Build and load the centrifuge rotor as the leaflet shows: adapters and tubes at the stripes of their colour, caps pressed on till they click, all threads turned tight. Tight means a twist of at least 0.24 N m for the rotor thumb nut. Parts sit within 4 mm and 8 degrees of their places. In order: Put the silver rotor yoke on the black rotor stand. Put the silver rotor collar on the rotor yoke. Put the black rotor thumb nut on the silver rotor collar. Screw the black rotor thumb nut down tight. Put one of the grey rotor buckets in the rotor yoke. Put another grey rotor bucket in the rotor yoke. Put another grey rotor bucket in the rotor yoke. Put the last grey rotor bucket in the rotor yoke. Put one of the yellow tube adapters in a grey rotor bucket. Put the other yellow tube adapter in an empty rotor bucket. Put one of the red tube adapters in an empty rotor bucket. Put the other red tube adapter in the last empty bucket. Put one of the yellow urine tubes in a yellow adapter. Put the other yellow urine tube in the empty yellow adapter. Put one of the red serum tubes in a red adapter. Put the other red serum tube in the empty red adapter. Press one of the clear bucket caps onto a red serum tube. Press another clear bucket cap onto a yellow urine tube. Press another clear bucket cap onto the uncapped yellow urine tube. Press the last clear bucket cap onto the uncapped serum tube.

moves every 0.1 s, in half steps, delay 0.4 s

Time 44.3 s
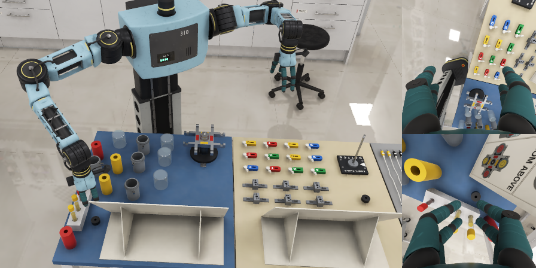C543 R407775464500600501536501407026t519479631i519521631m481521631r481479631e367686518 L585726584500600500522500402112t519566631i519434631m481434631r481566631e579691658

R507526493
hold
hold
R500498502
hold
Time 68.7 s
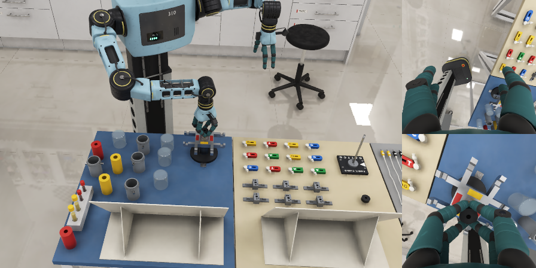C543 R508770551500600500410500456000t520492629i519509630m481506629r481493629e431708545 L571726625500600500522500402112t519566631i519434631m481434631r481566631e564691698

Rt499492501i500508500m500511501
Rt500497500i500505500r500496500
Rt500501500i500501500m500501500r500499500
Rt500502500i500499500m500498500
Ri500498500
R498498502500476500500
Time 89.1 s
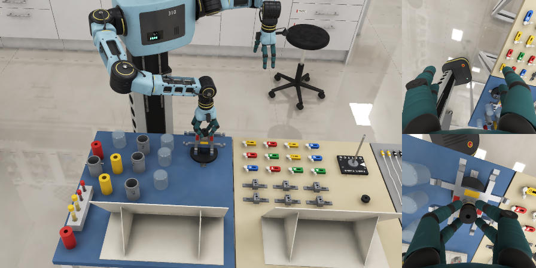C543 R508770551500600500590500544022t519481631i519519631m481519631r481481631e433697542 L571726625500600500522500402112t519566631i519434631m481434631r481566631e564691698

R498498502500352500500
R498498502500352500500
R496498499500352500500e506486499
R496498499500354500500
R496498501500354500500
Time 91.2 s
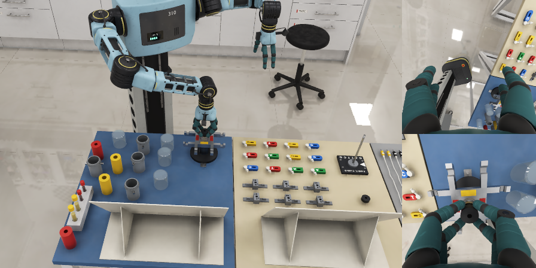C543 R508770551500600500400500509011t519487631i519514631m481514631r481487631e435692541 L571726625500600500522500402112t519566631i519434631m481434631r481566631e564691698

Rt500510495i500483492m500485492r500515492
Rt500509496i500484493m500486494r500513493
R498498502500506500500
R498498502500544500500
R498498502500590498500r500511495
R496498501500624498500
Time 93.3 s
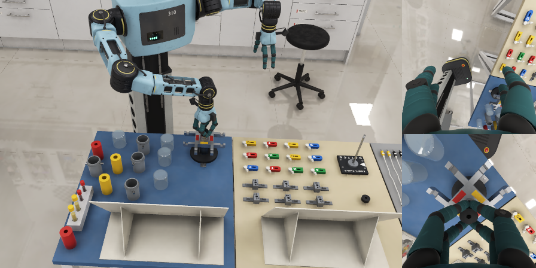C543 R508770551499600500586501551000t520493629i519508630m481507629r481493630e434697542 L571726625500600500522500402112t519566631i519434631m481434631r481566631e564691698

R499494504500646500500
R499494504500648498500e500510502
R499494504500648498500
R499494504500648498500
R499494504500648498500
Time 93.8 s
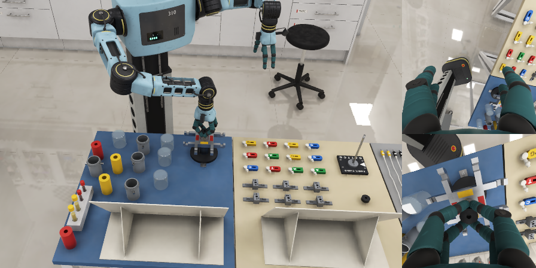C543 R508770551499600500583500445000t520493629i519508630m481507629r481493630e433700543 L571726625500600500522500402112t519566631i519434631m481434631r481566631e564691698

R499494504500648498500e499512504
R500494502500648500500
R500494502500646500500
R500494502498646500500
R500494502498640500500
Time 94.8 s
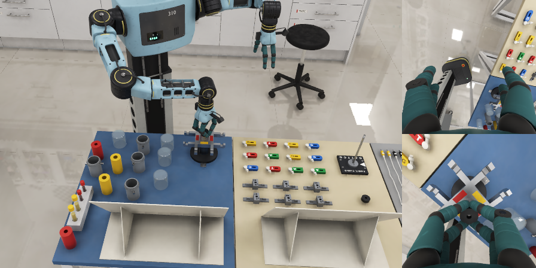C543 R508770551499600500419500441000t520494629i519508630m481507629r481494630e432707545 L571726625500600500522500402112t519566631i519434631m481434631r481566631e564691698

R500494502498500500500
hold
hold
hold
Rt499506497i500486493m500488494r500513493
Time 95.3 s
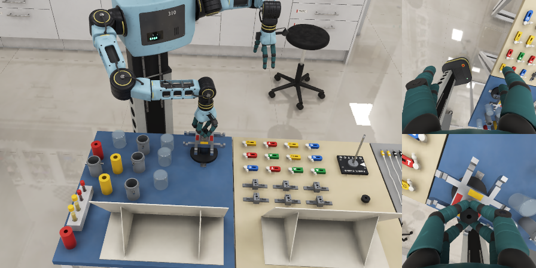C543 R508770551500600500410500455000t520494629i519508630m481507629r481494630e432708545 L571726625500600500522500402112t519566631i519434631m481434631r481566631e564691698

Rt499499499i500496497m500497498r500503497
Rt499491501i500506500m500508501r500492500
Rt499488502i500510501m500511502r500488501
Rt499488502i500511501m500512502r500487501
Rt499492501i500509501m500511501r500491501
Rt500498501i500505501m500507501r500497501
Rt500501500i500501500m500501500
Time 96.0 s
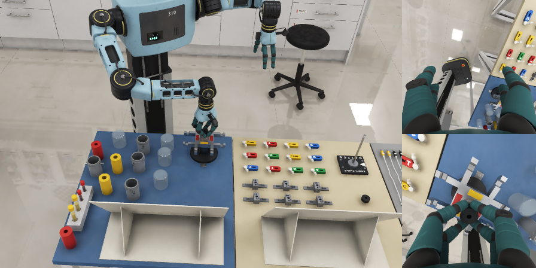C543 R508770551500600500410500455010t519487630i519513630m481512630r481488630e432707545 L571726625500600500522500402112t519566631i519434631m481434631r481566631e564691698

Ri500498500m500498500
Rr500501500
R496500501500478500500e503490496
R496500501500438500500
R496498501500400500500
R498498502500378500500
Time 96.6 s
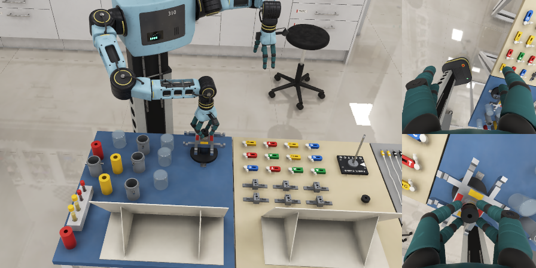C543 R508770551500600500411500455023t518481631i519520631m481520631r481481631e432707545 L571726625500600500522500402112t519566631i519434631m481434631r481566631e564691698

R498498500500370500500e505480495
R498500500500368500500
R498498500500366500500
R498498502500366500500
R498498502500366500500e505482495
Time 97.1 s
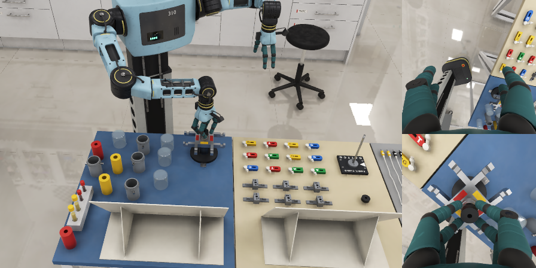C543 R508770551500600500445500416021t518481631i519519631m481519631r481481631e432705544 L571726625500600500522500402112t519566631i519434631m481434631r481566631e564691698

R496498501502366500500
R496498501502366500500
R496498499500366500500
R498500500500366500500e506486499
R498500500500366500500
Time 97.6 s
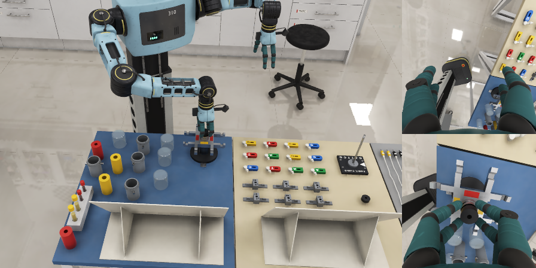C543 R508770551500600499543500410021t518481631i519518631m481519631r481481631e433701543 L571726625500600500522500402112t519566631i519434631m481434631r481566631e564691698

R498500502500366500500
R498498502500366500500
R498498502500388500500e504488499
R498498502500428500500
hold
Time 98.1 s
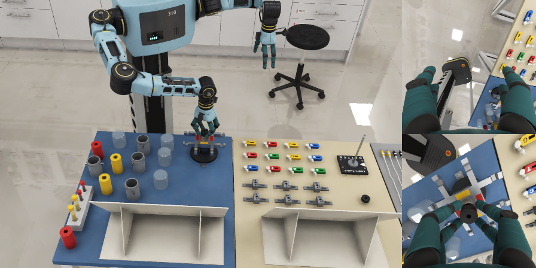C543 R508770551500600500598500480021t518481631i519518631m481519631r481481631e433699542 L571726625500600500522500402112t519566631i519434631m481434631r481566631e564691698

R498498502
hold
hold
Rt500505500i500495500m500495500r500505500
hold
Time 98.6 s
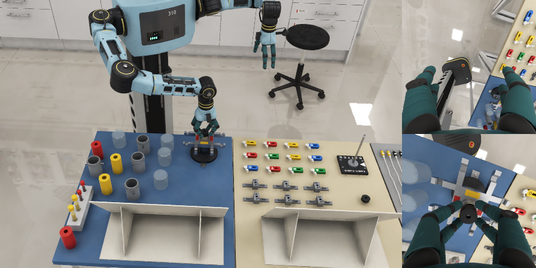C543 R508770551500600500595500530021t518481631i519518631m481519631r481481631e434697542 L571726625500600500522500402112t519566631i519434631m481434631r481566631e564691698

Rt500505500i500495500m500495500r500505500
Rt500505500i500495500m500495500r500501500
Rt500505500i500495500m500495500
Rt500505500i500495500m500495500
Rt500505500i500495500m500495500
Rt500506500i500495500m500494500
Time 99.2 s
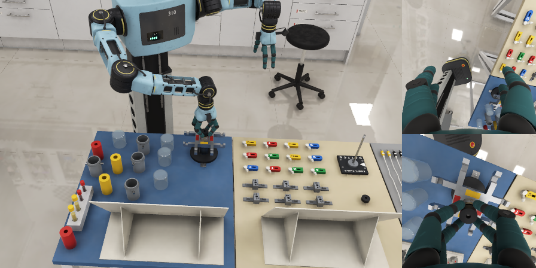C543 R508770551500600500595500530012t518486631i519514631m481514631r481485632e434697542 L571726625500600500522500402112t519566631i519434631m481434631r481566631e564691698

Ri500495500m500493500
Rt500503499i500497499m500495498r500505499
Rt500508496i500490495m500488494r500512496
Rt500512493i500484491m500481490r500519492
R496500499500508500500t500515492i500480489m500477488r500522490
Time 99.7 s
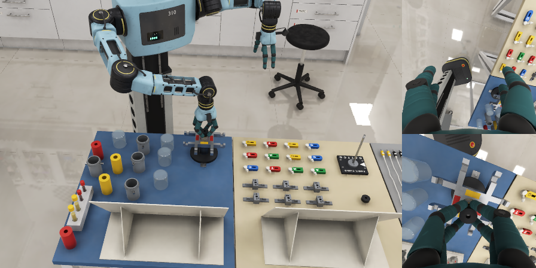C543 R508770551500600500595500530001t519491632i519508632m481511632r481484632e434697542 L571726625500600500522500402112t519566631i519434631m481434631r481566631e564691698

R496498501500546500500t499514493m500479489
R496498501500590500500r500517492
R496498501500624500500e500508502
R496498501500632500500
R496496501500600500500
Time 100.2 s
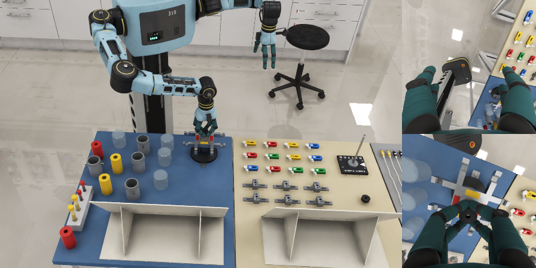C543 R508770551500600500596500528000t520495630i519505630m481506631r481490630e434697542 L571726625500600500522500402112t519566631i519434631m481434631r481566631e564691698

R495496503500558500500
hold
hold
hold
hold
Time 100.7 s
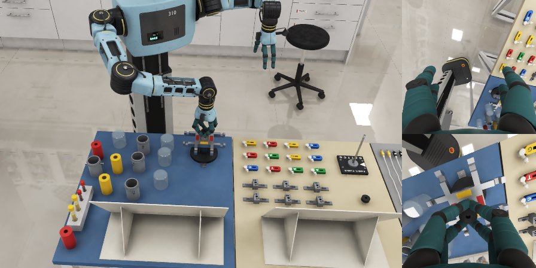C543 R508770551500600500590500456000t520496630i519505630m481506631r481491630e433699542 L571726625500600500522500402112t519566631i519434631m481434631r481566631e564691698

R497496504500546500500
R497496504500592500500
R495496503500628500500e499512504
R495496503500634500500
R497496504500602498500
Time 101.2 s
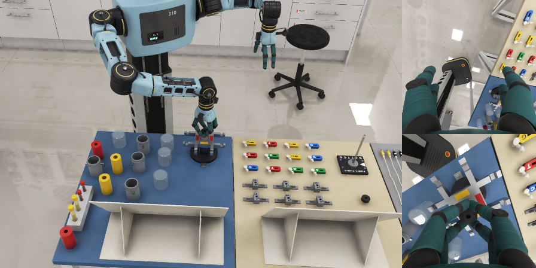C543 R508770551500600500585500447000t520496630i519505630m481507631r481491630e433699542 L571726624500600500522500402112t519566631i519434631m481434631r481566631e564691698

hold
hold
R497496504500508500500
hold
hold
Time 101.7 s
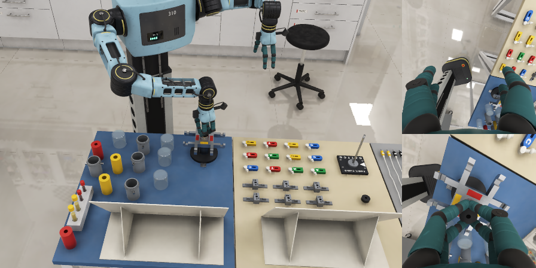C543 R508770551500600500527500404000t520495630i519504630m481507631r481493629e432702543 L571726625500600500522500402112t519566631i519434631m481434631r481566631e564691698

R497496504500546500500
R497496504500584500500e502504502
R497496504500584500500
R497496504500554500500
hold
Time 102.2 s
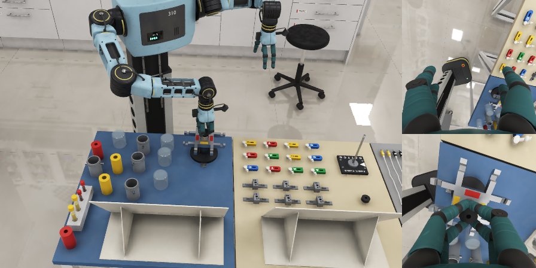C543 R508770551500600500524500403000t520495630i519504630m481508631r481493629e433702543 L571726625500600500522500402112t519566631i519434631m481434631r481566631e564691698

hold
hold
hold
Rt499512494i500486492m500482490r500510494
Rt499503497i500497497m500493495r500501498
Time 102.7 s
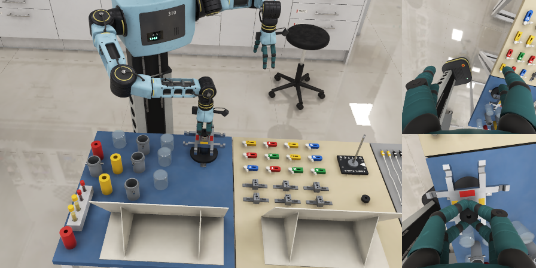C543 R508770551500600500485500401000t520493631i519503630m481508631r481494629e432703543 L571726625500600500522500402112t519566631i519434631m481434631r481566631e564691698

Rt499492500i500510501m500505499r500491502
Rt499489500i500515501m500510500r500487502
Rt499490501i500517502m500510500r500485503
Ri500519502m500509500r500483503
Ri500520503m500504500r500480504
Ri500519503m500501500r500483503
Ri500504501m500499500r500498500
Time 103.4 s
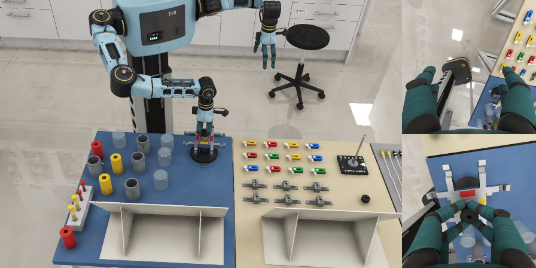C543 R508770551500600500485500401009t519482631i519507628m481517631r481493628e432703543 L571726625500600500522500402112t519566631i519434631m481434631r481566631e564691698

R498500500i500496500r500504500
Ri500493500
Rr500504500
hold
hold
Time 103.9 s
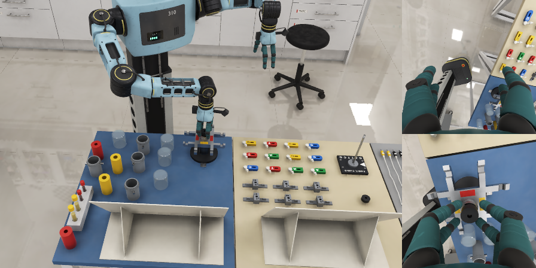C543 R508770551500600500484500401027t519481631i519524631m481519631r481477631e432703543 L571726625500600500522500402112t519566631i519434631m481434631r481566631e564691698

R496478501t500494500i500506500m500506501r500494500
R492458501t500487500i500512500m500512501r500488500
R463448502500498500500i500512500m500512500
R429452501500494500500
R390466503500490500500
R364478502500486500500
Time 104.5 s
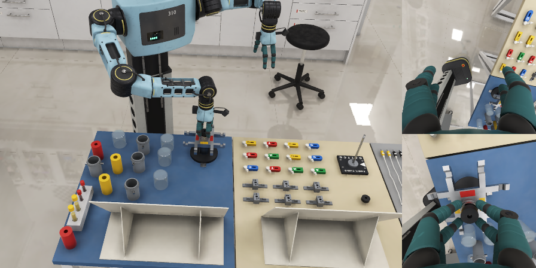C543 R508768551500600500484500401027t519478631i519521631m481521631r481479632e432702543 L571726625500600500522500402112t519566631i519434631m481434631r481566631e564691698

R349490501500484500500e364484476
R345496503502482502500e358482487
R345500503502480502500
R345502505502480502500
R345510505502480502500
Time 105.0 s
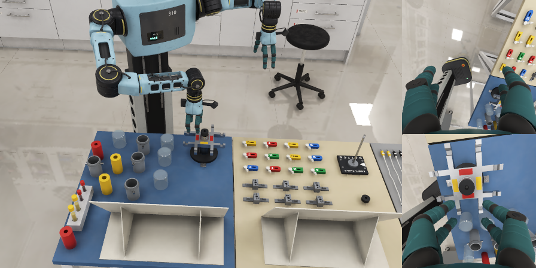C543 R488761551501600499490499400047t519468631i519531631m481532631r481469631e412699537 L571726625500600500522500402112t519566631i519434631m481434631r481566631e564691698

R349520503502480502500
R365542504502482502500
R387558504502486502500
R422568504502490502500
R455566502502492502500
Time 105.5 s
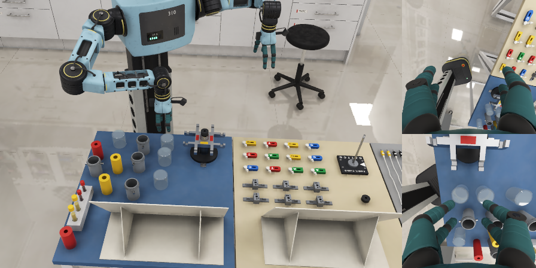C543 R461761551502600499502499400048t519468631i519532631m481532631r481469631e382695539 L571726625500600500522500402112t519566631i519434631m481434631r481566631e564691698

R479548502
hold
R496508501
hold
hold
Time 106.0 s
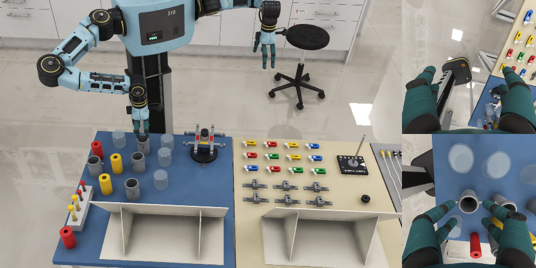C543 R443773552501600500511500401048t519468631i519532631m481532631r481469631e370696546 L571726625500600500522500402112t519566631i519434631m481434631r481566631e564691698

hold
R500518502498500500500
R500536502498500502500
R500546502e517516495
R500542502e515512495
R500530502
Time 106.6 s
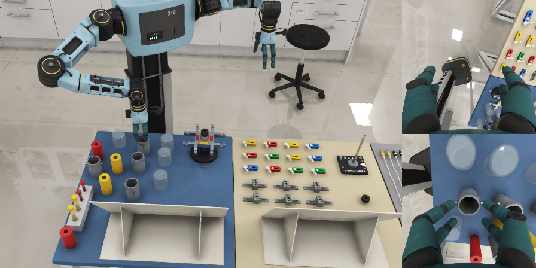C543 R442775552500600500512500401048t519468631i519532631m481532631r481469631e370697546 L571726625500600500522500402112t519566631i519434631m481434631r481566631e564691698

hold
hold
hold
hold
hold
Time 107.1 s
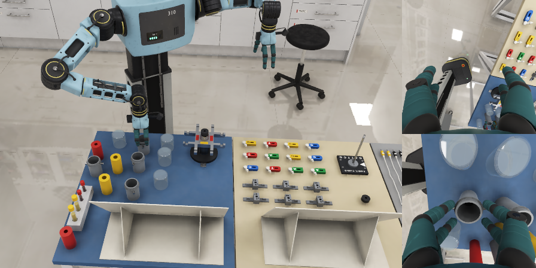C543 R443783552499600500512500401048t519468631i519532631m481532631r481469631e372699545 L571726625500600500522500402112t519566631i519434631m481434631r481566631e564691698

Rt500505500i500495500m500495500r500506500
hold
Rt500505500i500495500
Ri500499500m500495500r500501500
Ri500496499m500497500r500504499
Rt500506498i500490497m500492498r500511497
hold
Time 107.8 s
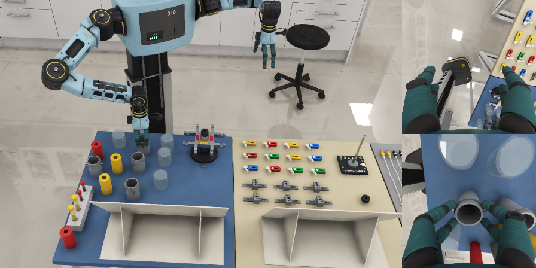C543 R443783552500600500512500401041t519472631i519529631m481528631r481472632e372699545 L571726625500600500522500402112t519566631i519434631m481434631r481566631e564691698

R498496500i500492498r500509498
R498490500t499505499i500491498m500492498r500509498
R498474500t499505499i500490498m500491498r500511497
R500454502t500506499i500488498m500489498r500512497
R502424502500504500500t500507499i500487497m500488497r500513497
R510398502500506500500t500508499i500486497m500487497r500514496
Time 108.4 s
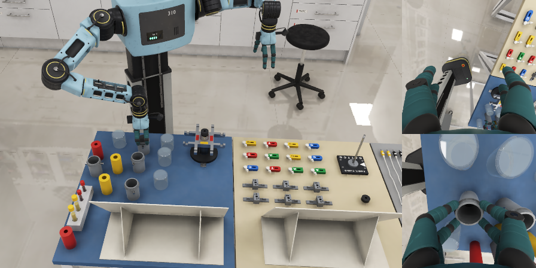C543 R443782552499600500512500401034t519476630i519525630m481525630r481476631e372699545 L571726625500600500522500402112t519566631i519434631m481434631r481566631e564691698

R530380501500508500500t500509498i500485496m500486496r500516495
R557376500500508500500
R591396500500508500500e588480453
R622422500500510500500
R642454501500510500500
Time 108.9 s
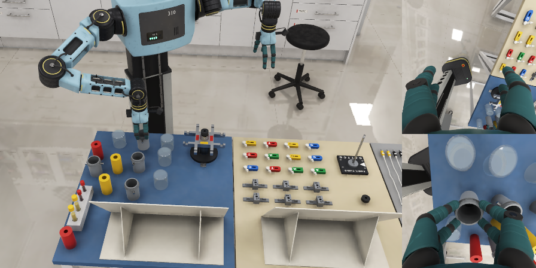C543 R444770552500600499510499401032t519476631i519524631m481524630r481476631e370694545 L571726625500600500522500402112t519566631i519434631m481434631r481566631e564691698

R650476501500510500500
R646494502500510500500
R636504502500508498500
R607516503500506498500
R579524502498504498500e578512508
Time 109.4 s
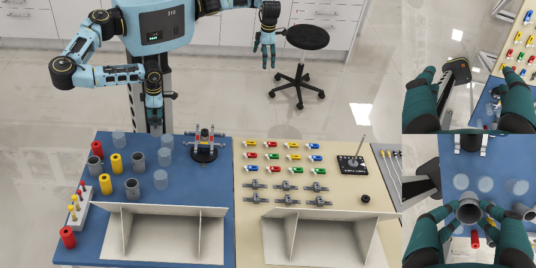C543 R464753551499600500504500400032t519477630i519524631m481524630r481477631e393693536 L571726624500600500522500402112t519566631i519434631m481434631r481566631e565691698

R544522502e546506506
Ri500484495m500486496
hold
hold
R498500502500500498500
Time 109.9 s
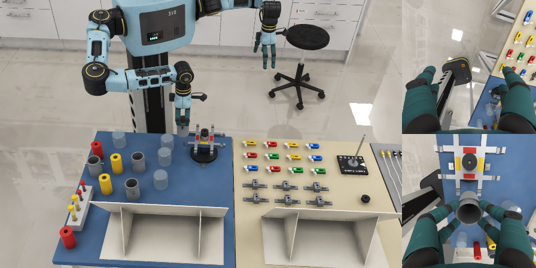C543 R488755552498600500499500400032t519477630i519524631m481524630r481477631e415696536 L571726625500600500522500402112t519566631i519434631m481434631r481566631e564691698

hold
R498508502500502498500
R498524502501502496500
R498544502501502496500
R498556502
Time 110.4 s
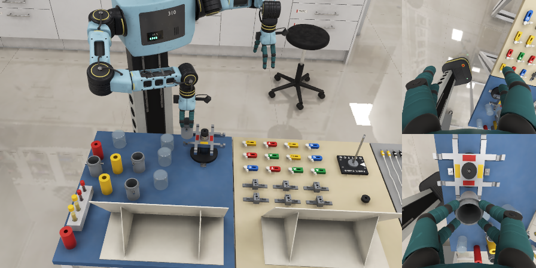C543 R490756552499600500499500400032t519477630i519524631m481524630r481477631e415696536 L571726625500600500522500402112t519566631i519434631m481434631r481566631e564691698

R496562501
R498562502
R496558501
R498548502
R496534501
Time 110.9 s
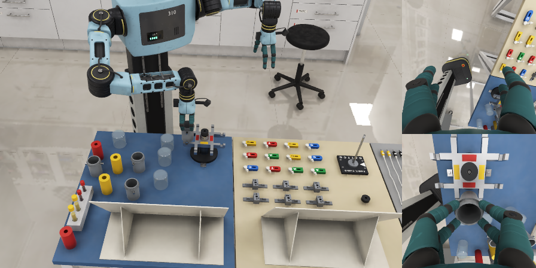C543 R490763552501600500497500400032t519477630i519524631m481524630r481477631e415700537 L571726625500600500522500402112t519566631i519434631m481434631r481566631e564691698

R498518502
R496508501
hold
hold
hold
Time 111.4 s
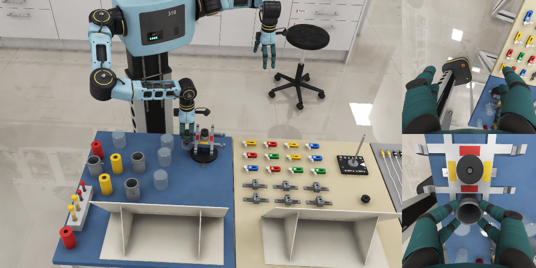C543 R490774552501600500497500400032t519477630i519524631m481524630r481477631e415704539 L571726625500600500522500402112t519566631i519434631m481434631r481566631e564691698

Rt499506498i500488496m500489497r500512497
Rt500502499i500496499m500496499r500504499
Rt500499500i500501500m500501500r500499500
Rt500497500i500503500m500503500r500497500
Rt500496500i500504500m500504500r500496500
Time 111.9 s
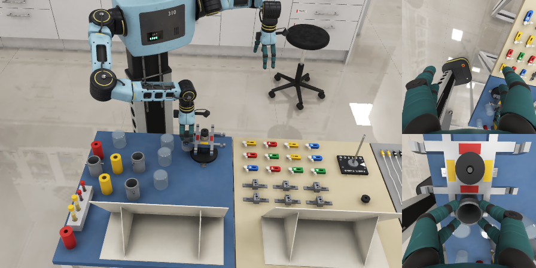C543 R490775552501600500497500400032t519476630i519524631m481524630r481477631e415705539 L571726625500600500522500402112t519566631i519434631m481434631r481566631e564691698

Rt500497500
hold
Rr500498500
Rt500499500m500501500
hold
Ri500501500
hold
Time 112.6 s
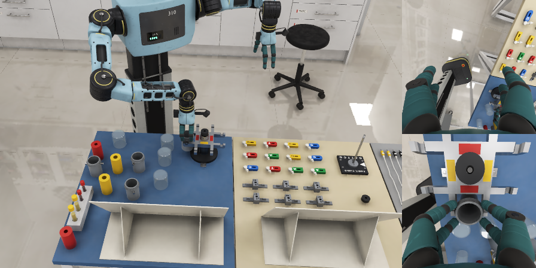C543 R490774552501600500497500400042t519471630i519529631m481529631r481471631e415705539 L571726625500600500522500402112t519566631i519434631m481434631r481566631e564691698

hold
R494476499500502500500t499497500i500502500m500503500r500498500e497484493
R483456493500504500500
R450450475500512500500r500498500
R412460456500520500500
R377476439500530500500
R356486429500538500500e361472505
R347496424502542502500
R347502424502544502500
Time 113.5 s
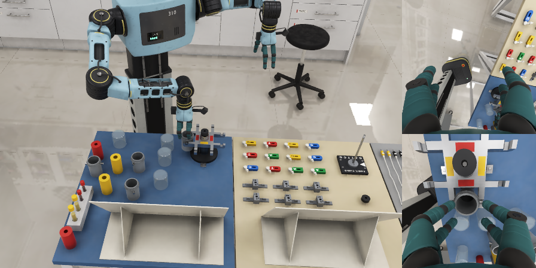C543 R482767548501600500490500400047t518468630i519531631m481531631r481469631e408701537 L571726625500600500522500402112t519566631i519434631m481434631r481566631e564691698

R353512427502540502500
R364524433500536502500
R393538448500528502500
R425548464500520502500
R458540482500512502500
